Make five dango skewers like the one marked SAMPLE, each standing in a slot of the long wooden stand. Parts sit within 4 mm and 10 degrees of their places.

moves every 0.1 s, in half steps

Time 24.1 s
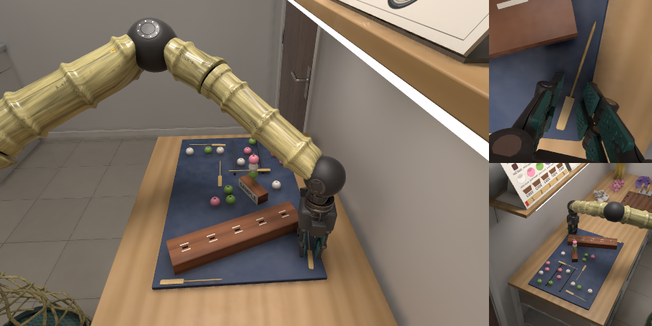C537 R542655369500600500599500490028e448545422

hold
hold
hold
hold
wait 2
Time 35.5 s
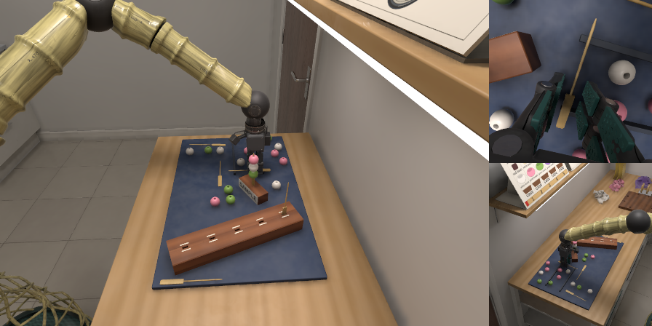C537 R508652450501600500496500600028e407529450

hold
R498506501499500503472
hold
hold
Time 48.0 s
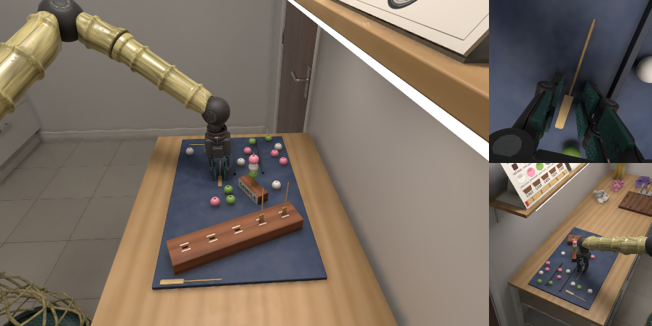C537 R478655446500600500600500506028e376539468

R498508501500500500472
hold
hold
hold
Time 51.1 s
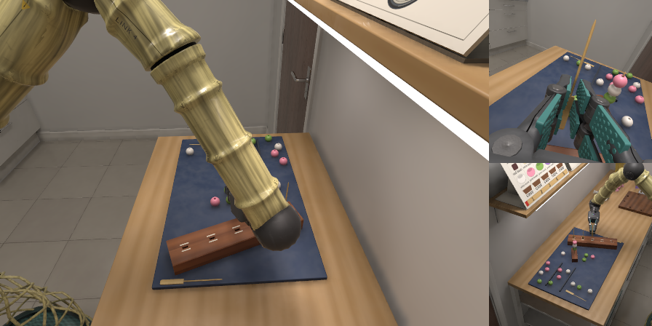C537 R493619386462529588592506538011e448506365

R513510440537498508500e550558407
R510520448532500507500e546562420
R509532458525500506500
R503536474517500503500
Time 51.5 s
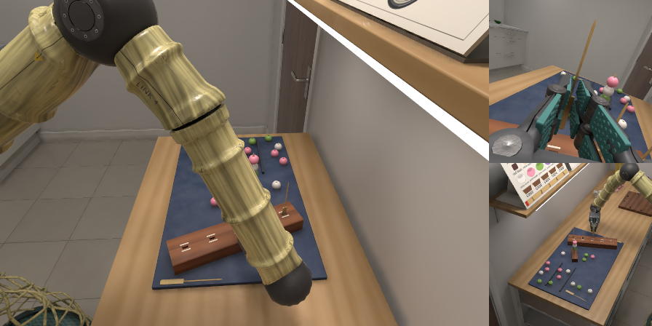C537 R496624374460505592592502540011e458519348

R498536487509500500500
R494524496
R489512501
R487500504499500498500
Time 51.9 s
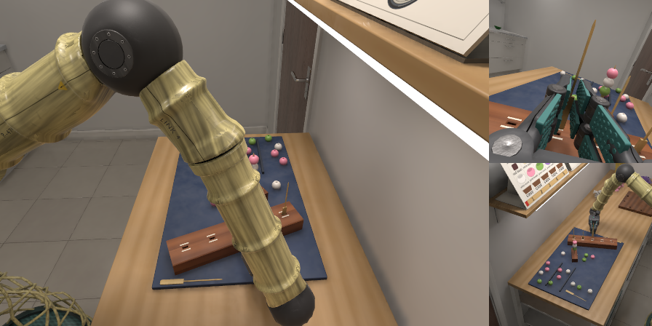C537 R498631372460501592592501540011e461523344

hold
hold
R486498507
R491504509501498497500
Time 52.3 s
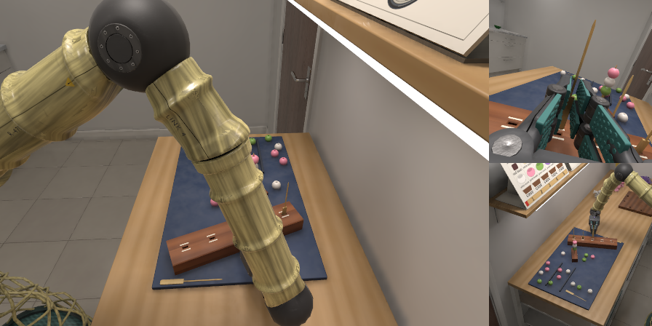C537 R497631372460501592592501540011e459520346

R494510510
R493512508502498499500
R495514504
R499516503
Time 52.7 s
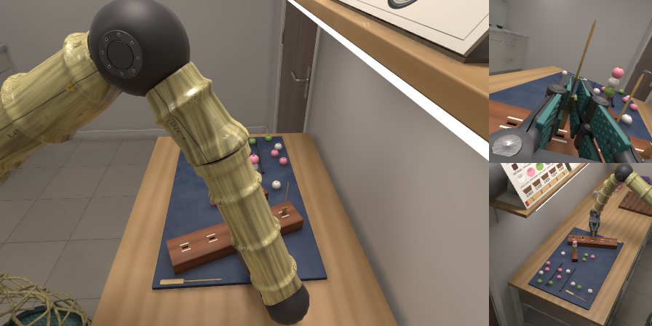C537 R496633374459500591591499541011e460522345

R502518499
R502520499
R502526499
R502534499500502500500
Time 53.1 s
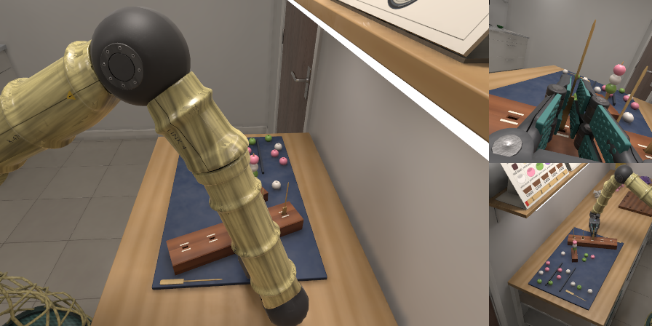C537 R496635374459499591591499541011e462526343

R503542501
R504540498
hold
hold
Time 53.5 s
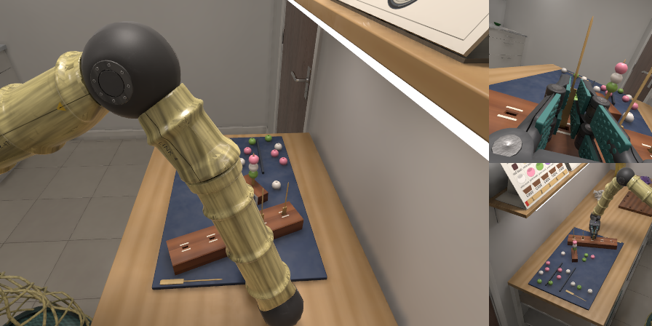C537 R495638375460499592592496540011e466533340

hold
hold
hold
R496482497
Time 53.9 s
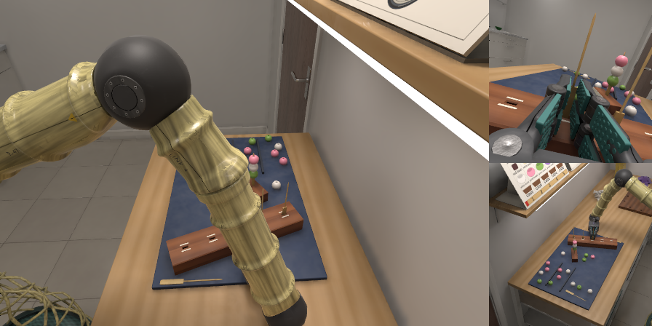C537 R496641375460498591591500540011e466535340

R496462497
R495450498
R491454500
R489470501
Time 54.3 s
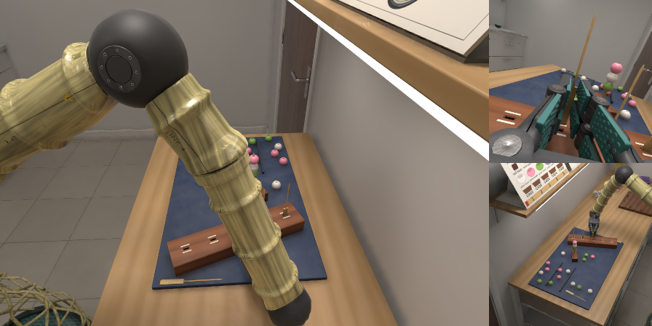C537 R497634373460500592592499540011e462526343

hold
hold
hold
hold
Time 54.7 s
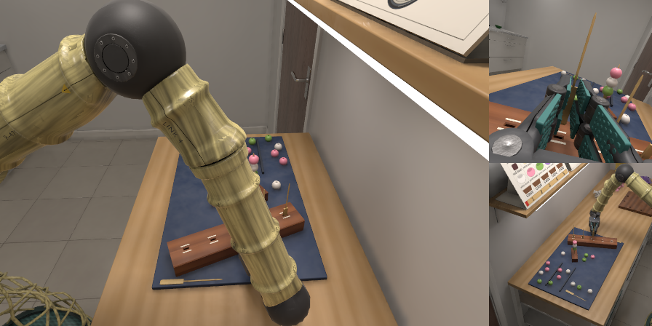C537 R496632374460500592592499540011e461524344

R498500501
R496500502
hold
hold
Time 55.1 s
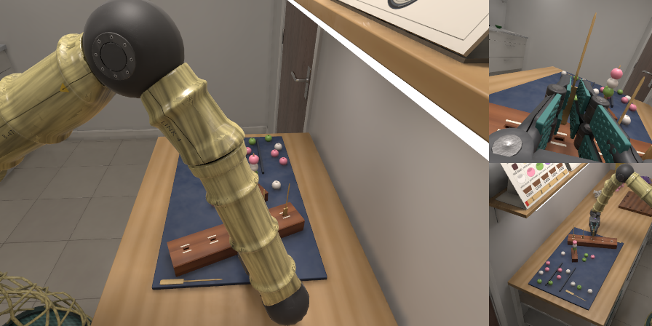C537 R496632374460500592592499540011e461523344

R498502501
hold
hold
R496486502
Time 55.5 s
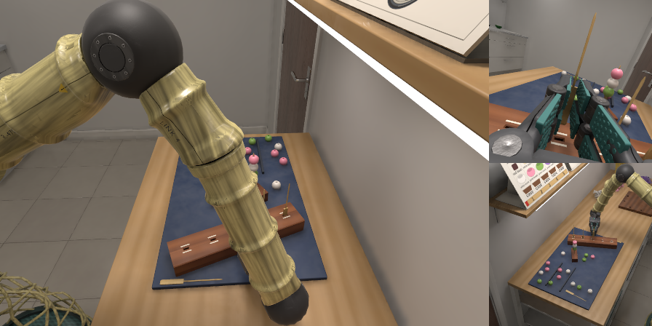C537 R496632374460500592592499540011e461524344

R495468503499500498500
R495448503494498492500
R496436500489496483500
R495432498484496477500
